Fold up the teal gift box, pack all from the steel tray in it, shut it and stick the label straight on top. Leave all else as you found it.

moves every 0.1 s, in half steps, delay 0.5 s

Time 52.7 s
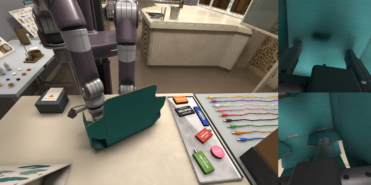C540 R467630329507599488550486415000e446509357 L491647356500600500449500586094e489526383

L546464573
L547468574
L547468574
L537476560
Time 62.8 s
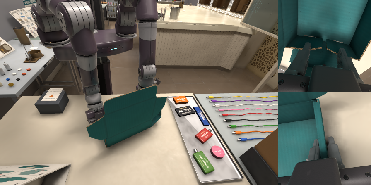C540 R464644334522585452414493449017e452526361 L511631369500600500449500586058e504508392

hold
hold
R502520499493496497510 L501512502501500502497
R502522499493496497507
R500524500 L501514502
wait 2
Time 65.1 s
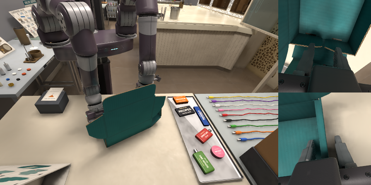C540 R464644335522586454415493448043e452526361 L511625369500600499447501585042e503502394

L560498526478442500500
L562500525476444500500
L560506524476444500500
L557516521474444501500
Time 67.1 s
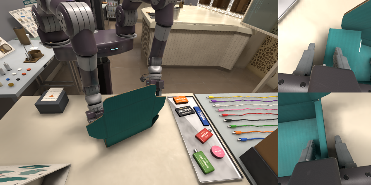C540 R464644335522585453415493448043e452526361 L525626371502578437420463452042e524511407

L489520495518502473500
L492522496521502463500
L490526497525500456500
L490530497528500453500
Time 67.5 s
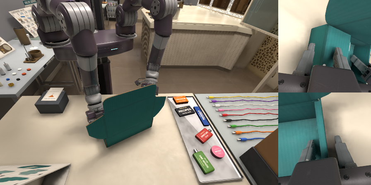C540 R464644335522585453415493448043e452526361 L514629365488569429429444457042e523519404

L492532499528500453500
L496534501526500457500
L503526505518500473500
L506520505509500489500
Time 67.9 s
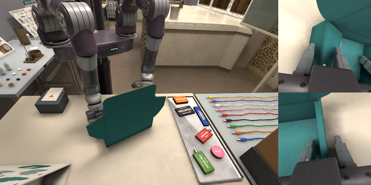C540 R464644335522585453415493448043e452526361 L512633364500577437420462453042e514519399

R502502499 L505512504
R499494498
R499494498
R500496500
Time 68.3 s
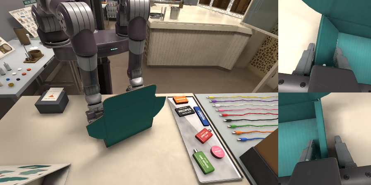C540 R464644335522585453415493448043e452526361 L513639364528583453414500449042e496521392

hold
hold
hold
hold
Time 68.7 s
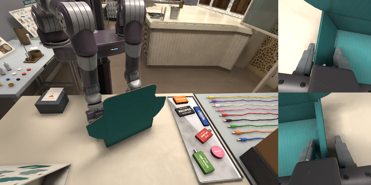C540 R464643334522585452415493448043e452525361 L513641365532584456414507450042e494523390

R500500500
R500502500
hold
hold
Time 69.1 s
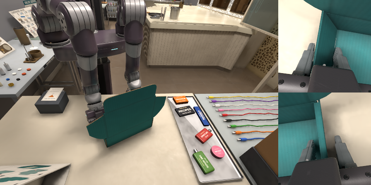C540 R464643334523584451414493449043e452526361 L513641365532584456414507449042e494523390

hold
L503504505500500500492
L507510507
L507510507
L503508505500500497492
hold
L501504502500498497492
R500500500
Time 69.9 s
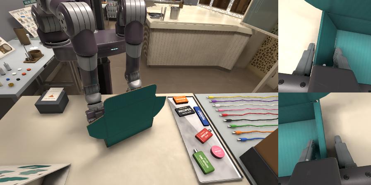C540 R464643334523584450414493449043e452526361 L514642365532584456414506449037e495523391

L498502501502500496492
L498502501
L501502502502498496492
hold
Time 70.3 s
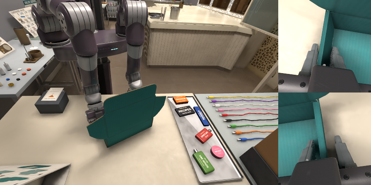C540 R464643334523584451415493449043e452526361 L515643366532584455414506450026e496525391

L500502500502498496493
hold
R500500500500500500500 L498498501500500500500
hold
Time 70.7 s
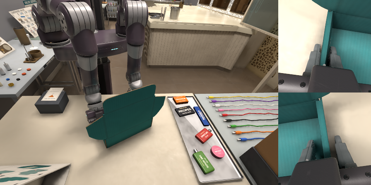C540 R464643334523584451415493449043e452526361 L515643366531584455414505450017e496525391

L501500502500500497494
hold
R498498501 L500500503502500496500
hold
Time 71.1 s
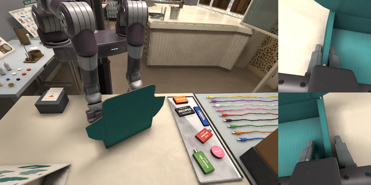C540 R464643334522584451414493449043e453526361 L515643366531584455414505449015e496525391

hold
hold
hold
L501498502502500496492
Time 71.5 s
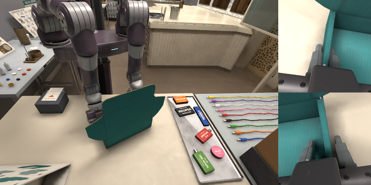C540 R464643334522584451414493449043e453526361 L515643365530584455414503449014e497525391

hold
hold
hold
hold
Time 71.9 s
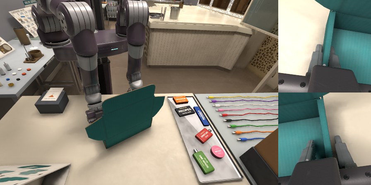C540 R464643334522584451414493449043e452526361 L514643366530584455414504449013e497525391

hold
L500508503502500496508
L501516502
L501520502
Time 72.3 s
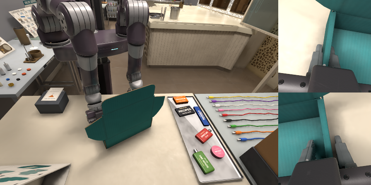C540 R464643334522584451414493449043e452526361 L515643365530584455414503449013e497524391

L501526502500500497508
L501528502
L500530500
hold
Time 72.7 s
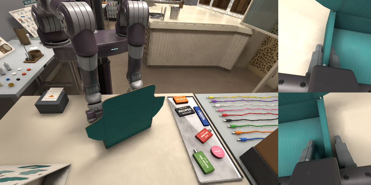C540 R464643334522584451414493449043e452526361 L514643366530584455414504449014e497525391

L502524499
hold
hold
R502504499 L502524499495502493510
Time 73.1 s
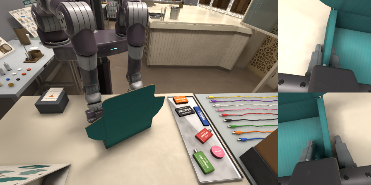C540 R464643334522584451414493449043e453526361 L514644366530585456414504448015e497526391

R502508499 L502524499495502493507
R502512499 L502524499
R502516499
R500518497
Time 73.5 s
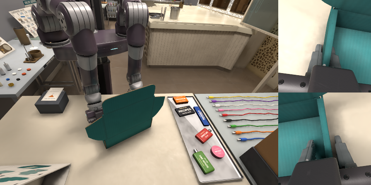C540 R464643334522584451414493449043e453526361 L514645366530585457414504448015e497526391

R500520497
R500520497
hold
hold
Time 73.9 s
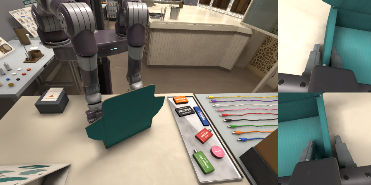C540 R464644335522584451414493449043e453527361 L514645366529586458414504449022e497526390

R502510496 L503512498493500493515
R502494496 L503498498
R499454498 L502474499491500494500
R498412504495498496500 L498448501
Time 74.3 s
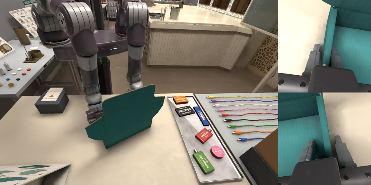C540 R464644335521585453415493449043e453526361 L514645366529586458414504449022e497526390

R491390511504492495500 L496432505
R477392516515486497500 L495432511
R449414518520480508500 L499434508
R422438521524474520500 L503436508498498501500
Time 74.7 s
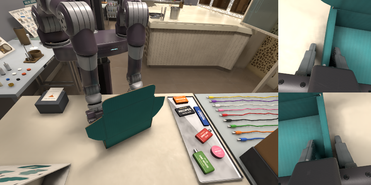C540 R464643335521585453415493449043e452526361 L514645366530586458414505449037e497526391

R404458523522474528500 L519446516497490510500
R398468525522474531500 L534456528492478520500
R395474527525472532500 L545474537491464533500
R397476528525472529500 L551490538492454537500
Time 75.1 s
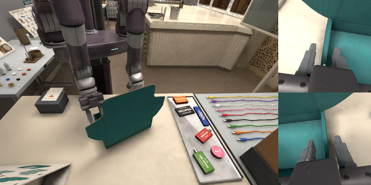C540 R460621337526588460419497442043e445504363 L514631367531584456414505449037e496514393

R420482522519480521500 L542500529495460528500
R447488515515486511500 L527502520499472516500
R460490509512490506500 L518500515500480510500
R461490508511490505500 L516500513501480509500
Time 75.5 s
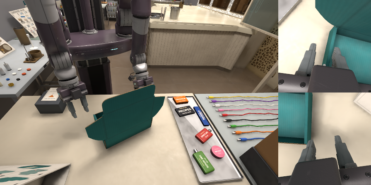C540 R440612341514597478433493426043e429489362 L518620371527585455420494440037e500502400

R460488506511490505500 L518502515501480509500
R466490507511492505500 L523502518501476512500
R480494507507496503500 L537502528501460516500
Re502496482 L550502536502446520500
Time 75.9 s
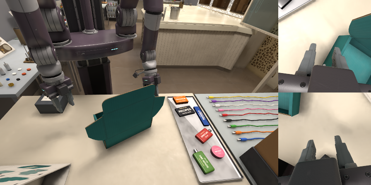C540 R426609345504600491444495417043e419484361 L526620376521588458439479423037e510500406

Re506498481 L555504540502440520500
Re505498482 L555504540502438520500
Re506498484 L554504538504438519500
Re504498485 L552504539504436519500
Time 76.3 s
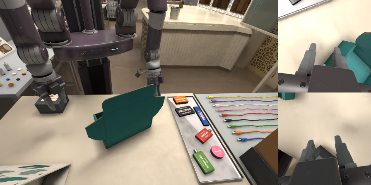C540 R417607347500600500450500413043e415481359 L531621380521591463458474413037e514499408

Re506498484 L552504539503436518500
Re506498484 L555502540503438518500
Re506498484 L553502541504438517500
Re506498484 L553504541503438515500e545506512
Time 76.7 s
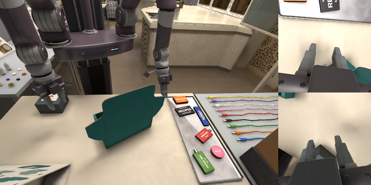C540 R417607347500600500450500413043e414481358 L542622388520594474504472404037e521498412

Re506498484 L551504538503440515500e553504509
Re506498484 L548504537503442515500e548508516
Re506498484 L549504539502442513500
Re506498484 L551502542504438512500
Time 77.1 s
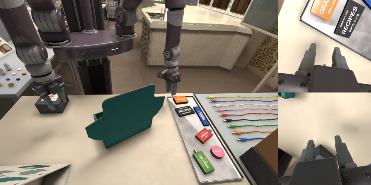C540 R417607347500600500450500413043e414481358 L553623396516597484551478417037e529499417

Re506498484 L553502541506436513500
Re506498484 L551502538508440511500
Re506498484 L532502524505462507500
Re506498484 L511500509501486502500
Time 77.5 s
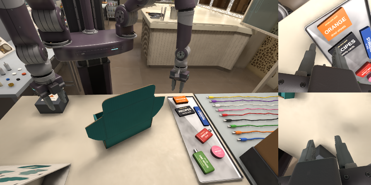C540 R418607347500600500450500413043e414481358 L564624403509599493584488447037e539500420

Re506498484
Re506498484
Re505498482
Re505498482
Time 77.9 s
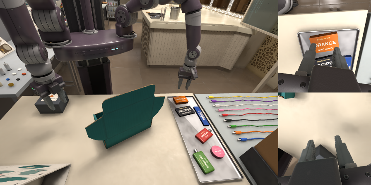C540 R418607347500600500450500413043e414481358 L575625411502600499599498489037e546504426

Re505498482 L497498502
Re505498482
Re505498482
Re505498482
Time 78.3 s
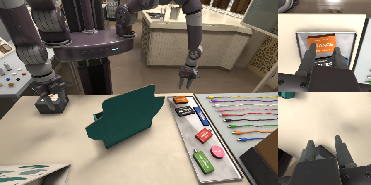C540 R417607347500600500450500413043e414481358 L576625412501600500600499492037e547505426

Re505498482
Re505498482
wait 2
B500501498
B499506491
L498498501 B498514481
B497523470
B497530460
B497537450
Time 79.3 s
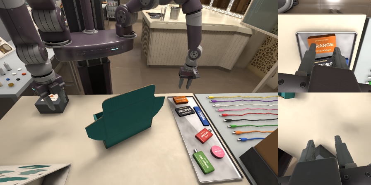C540 R418607347500600500450500413043e414481358 L575625412501600500600499491037e547505426

B496543442
B496548435
B496552429
B496556424
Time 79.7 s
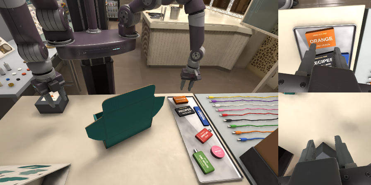C540 R416607352500600500444500417043e414481363 L578625406502600500599498484037e550505424

B496558421
B496559419
B496559420
B496558422
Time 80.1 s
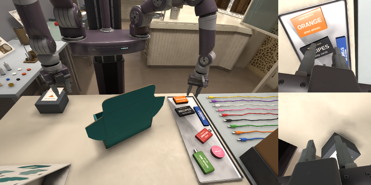C540 R415607368500600500430500428043e415481377 L584625392501600499594498467037e559505415

B496556425
B496552429
B496548435
B497542443
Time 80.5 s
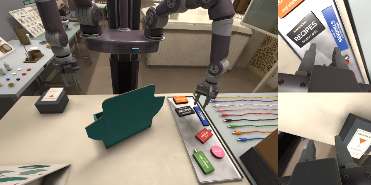C540 R418607388500600500415500447043e420481396 L588625371501600499584499446037e569505399

B497536451
B497528461
B497521471
B498513482
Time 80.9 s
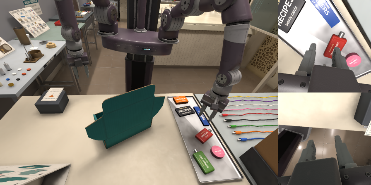C540 R426607405499600500406499467043e429481413 L588625351501600499570499429037e575505383

B499506492
hold
hold
hold
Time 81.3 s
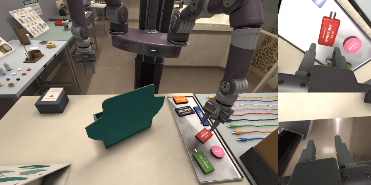C540 R432607414499600500402499480043e437481423 L585625339500600499560499420037e576505371

hold
hold
L510518508500500500527
L518538512
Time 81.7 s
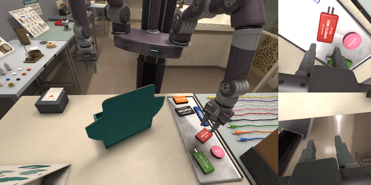C540 R432607416500600500402500482043e439481426 L584625338501600499558499418037e577505369

L524548513
L522548511500500500500
L516548509
L509546506
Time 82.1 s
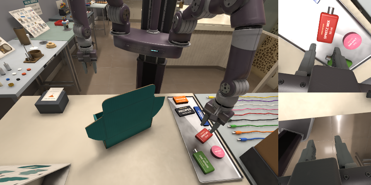C540 R432607416500600500402500482043e439481426 L584625338501600499558499418037e577505369

L502536503
L500522503
L498514501
L500514503
